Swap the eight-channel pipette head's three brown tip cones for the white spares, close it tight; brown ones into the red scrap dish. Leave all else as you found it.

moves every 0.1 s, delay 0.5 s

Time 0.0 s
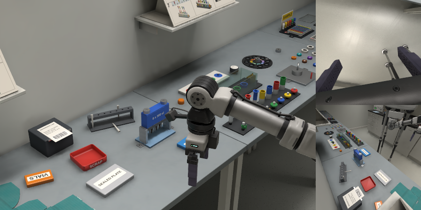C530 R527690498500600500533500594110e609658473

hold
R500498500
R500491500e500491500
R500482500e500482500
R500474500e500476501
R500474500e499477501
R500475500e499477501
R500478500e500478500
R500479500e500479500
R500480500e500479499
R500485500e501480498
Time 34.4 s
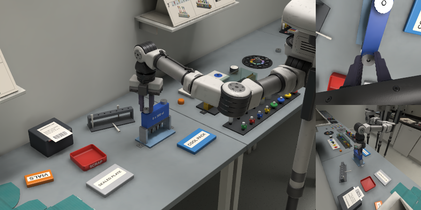C530 R491719623500600500598500481024e558673564

R500499501500437500500
R500499501500437500500e501495500
R500499501501437500500
R500499501501437500500e500496500
R500499501500436500500
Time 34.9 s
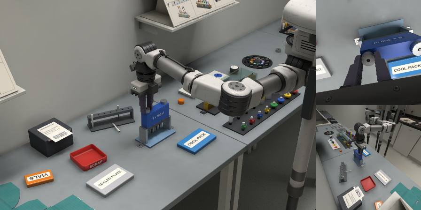C530 R491719623500600500560500580024e558672564

R500499501500436500500e501493500
R500500501500437500500
R500499501501437501500e502493499
R500499501501437501500
R500498501501437500500
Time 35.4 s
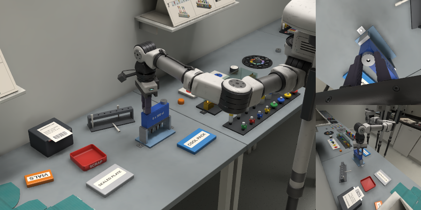C530 R491719623500600500455500589024e558670564

R500498501500441500500e500494501
R500499501500461500500
R500499501500484500500
hold
hold
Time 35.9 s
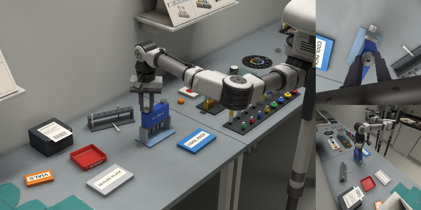C530 R491719623500600500400500499024e559667564

R500495501
R500490500
R499483498501502501500
R497479492500505500500
R493481480500512500500
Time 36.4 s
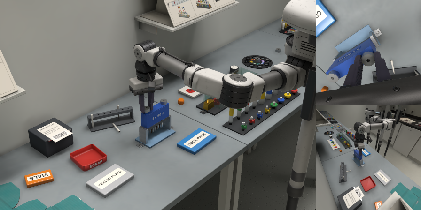C530 R491718623500600500411500455024e559666564

R489486469500519500500e508495493
R486496458501526501500e509501490
R484504455501530501500e510506489
R486519460500532501500e507516490
R489532468500533502500e505520491
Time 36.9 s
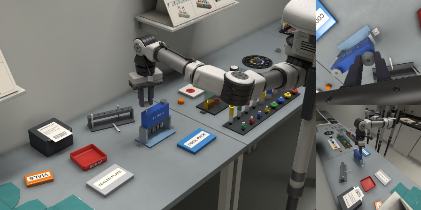C530 R490711621500600500409500459024e559664564

R492545477500533502500e503524493
R494551484499533501500e503525495
R495554491499532500500
R495554496498531500500
R496551500498526500500
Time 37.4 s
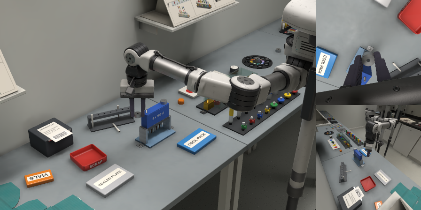C530 R483714601499600502400499507024e563666559

R497543502498521500500e496518505
R498531502499513500500
R499520501499507500500
R500511501
R500505500500501500512
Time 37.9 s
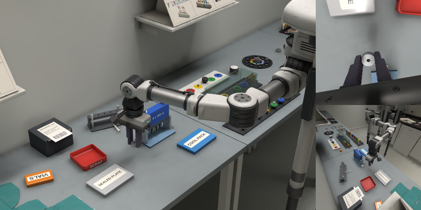C530 R480740595499600501419499559024e563679558

hold
R500500500
hold
hold
hold
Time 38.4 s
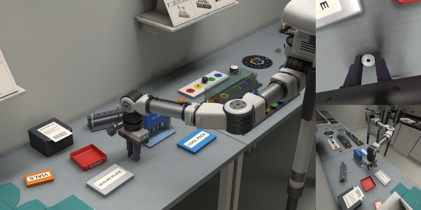C530 R480752596500600500431500572024e562686560

R500493500
R500485500500501500500
R500471500500506500500
R501460501500512500505e500476498
R503451505500520500500
R506448510500526500500
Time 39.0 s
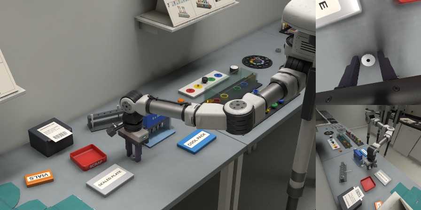C530 R480753596500600500431500572036e562686560

R510448516500529500500
R514452522500530499500e500475502
R518460529499530499500
R521470534499530500500
R525482541500530500500
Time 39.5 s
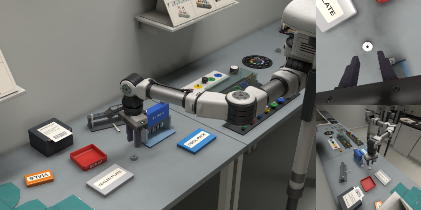C530 R480734597500600500447500585036e562678559

R527489545500530499500e496495505
R529494547500530499500e494496507
R529497546500529499500e493497508
R527501543501527500500e491503509
R523503537501523500500e492503508
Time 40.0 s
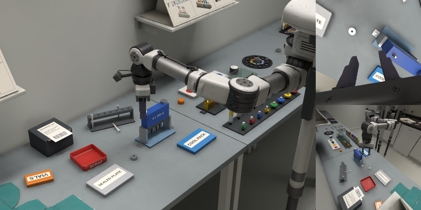C530 R489714611499600499498501600041e562668560

R516506526500517500500
R509506516500511499500
R504504507
hold
hold
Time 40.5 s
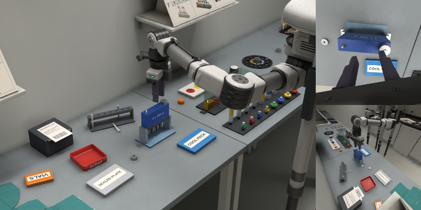C530 R503712634500600500547500588041e559666563

hold
R500500500500506500500
R500500500500514500500
R500501500500525500500
R500501500500533500500e499503501
R500501500500538500500
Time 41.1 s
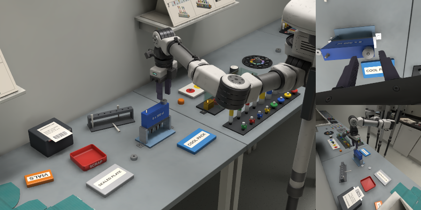C530 R507713640500600500558500581041e557668566

R500501500500539501500
R500501500500540500500e499503501
R500501500500540500500
R500501500500541500500
R500501500500541500500e500504499
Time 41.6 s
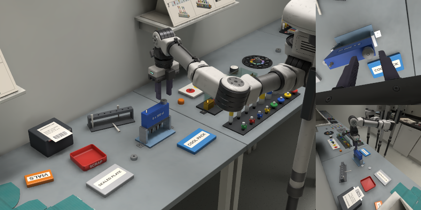C530 R507714640500600500580500559041e557669566

R500501500500540500500
R500501500500540500500e500500500
R500502500500540500500e502490499
R500501500500540501500e503487498
R500501500500540501500
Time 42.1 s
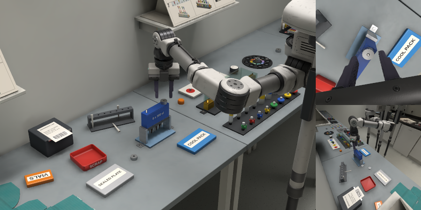C530 R507714640500600500600500493041e556672566

R500501500500541500500
R500502500500541500500e499504501
R500501500500540500500
R500501500500540500500
R500501500500540500500e499503501
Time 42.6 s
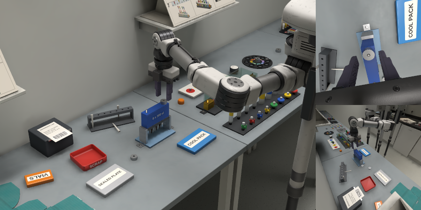C530 R507715640500600500571500430041e557669566

R500502500500540500500
R500501500500540500500
R500501500500539500500e499503501
R500503500500536500500
R500506500500528500500
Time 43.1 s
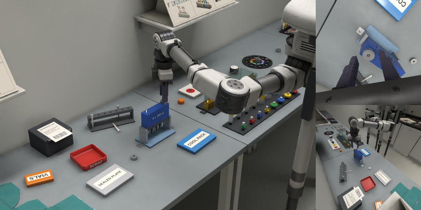C530 R507715640500600500507500400041e556672566

R500509500500518500500
R500509500500509500500
R500507500500503500474
R500504500
hold
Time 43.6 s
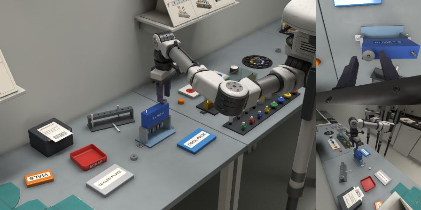C530 R507716640500600500443500418041e556674566

hold
hold
hold
hold
hold
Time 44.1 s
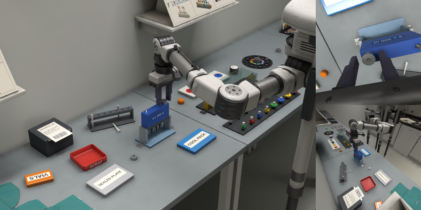C530 R507720640500600500429500429041e556676566

hold
hold
R500500500500476500500e501495499
R500500500500451500500
R500500500500438500500
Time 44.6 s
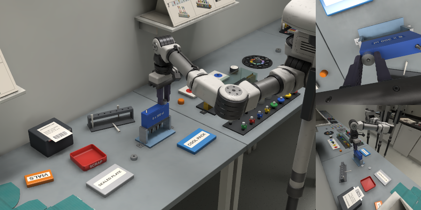C530 R507720640500600500430500429024e556676566

R500500500500438500500e501496499
R501500500500438500500
R501500500500437500500e501495499
R501500501500437500500
R500500501500438500500e501494499
R500500501500438500500
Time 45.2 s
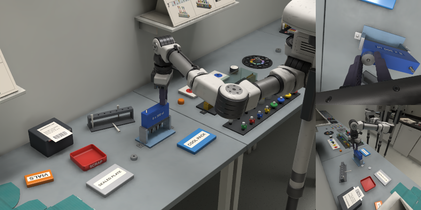C530 R507720640500600500487500401024e556676565

R500500501500438500500e501494499
R500500501500438500500
R500500501500438500500e500493501
R500500501500437500500
R500500501501437500500e502492499
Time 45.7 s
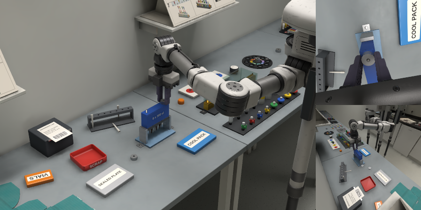C530 R507720639500600500582500443024e557673565

R500500501501438500500
R500500501500438500500e501492500
R500500501500438500500
R500500501500438500500e501492500
R500500501500438500500
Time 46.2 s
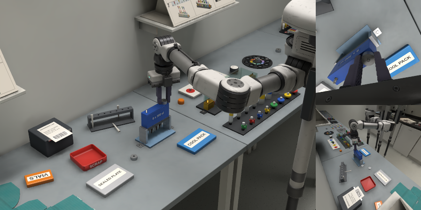C530 R507720639500600500588500547024e557670565

R500500501500437500500e501490501
R500500500500437500500
R500500500500438500500e502490500
R500500500500438500500
R500500500500438501500e502488501
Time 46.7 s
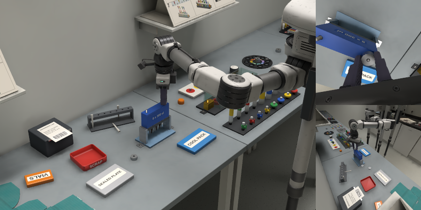C530 R507720639500600500499500600024e557667565

R500500500500438501500
R500500500500442500510e502489501
R500500500501462500508
R500500500500484501500
hold
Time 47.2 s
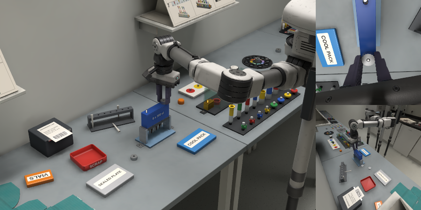C530 R507720640500600500411500545024e558662565

R500500500500500500500
hold
hold
hold
hold
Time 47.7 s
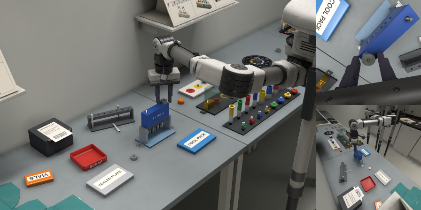C530 R507720640500600500402500480034e559658566

R500500500500524500500
R500500500500548500500e499508499
R500500500500561500500
R500499500500562500500e498508500
R500500500500562500500
R500500500500562500500e498508500
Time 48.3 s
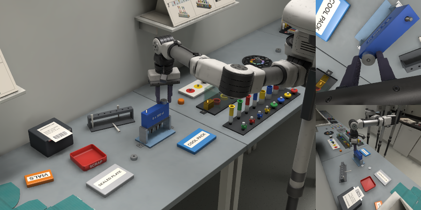C530 R507720640500600500402500482032e559658566

R500501500500562500500
R500500500499562501500e499507500
R500500500500562501500
R500500500500562500500e499507500
R500500500499562500500
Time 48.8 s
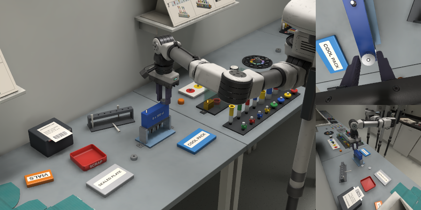C530 R507720640500600500436500577032e558663565

R500500500499562500500e498503502
R500500501500562500500
R500500500500562500500e500505499
R500500500500562500500
R500500500499562500500e498504502
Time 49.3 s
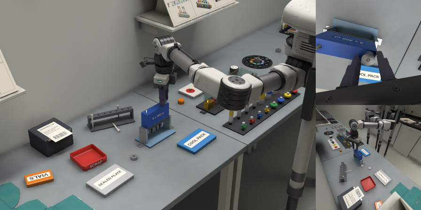C530 R507720639500600500539500592032e558668565

R500500500500562500500
R500500500500562500500e499504501
R500500500500562500500
R500500500500562501500e500501500
R500500500500562500500
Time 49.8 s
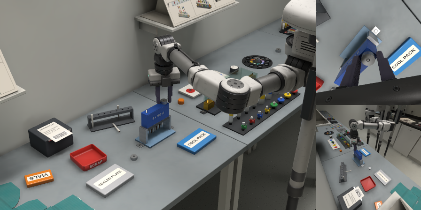C530 R507720640500600500600500508032e557671565

R500500500500562500500e499503501
R500500500500562500500
R500500500500562500487e500502500
R500500500500562500500
R500500500500554500500
